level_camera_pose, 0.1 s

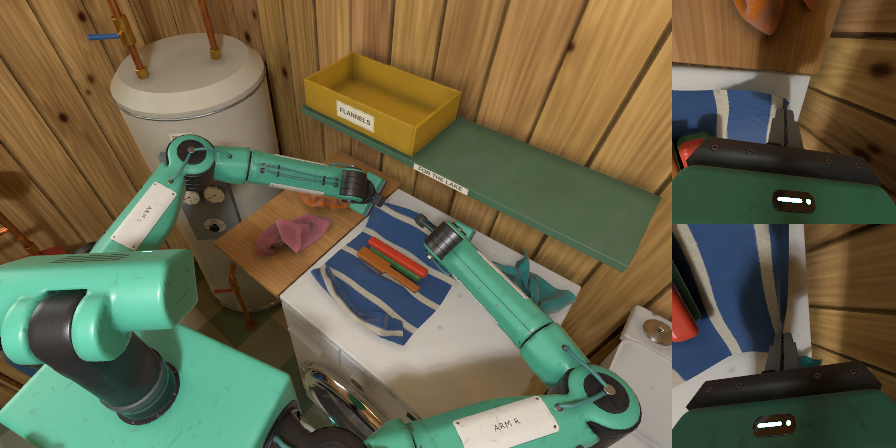R 304 809 619, 42 76 49, 49 -65 58, 2. L 106 807 800, 42 76 49, 50 -64 58, 2. Base. Camera 899, -2 75 66, 100 3 0
R576702405542576549549435558002 L527702450542576549550436558002 B500500500

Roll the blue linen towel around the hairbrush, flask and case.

R573699401543575551548433557000 L524699447543575550549434557000
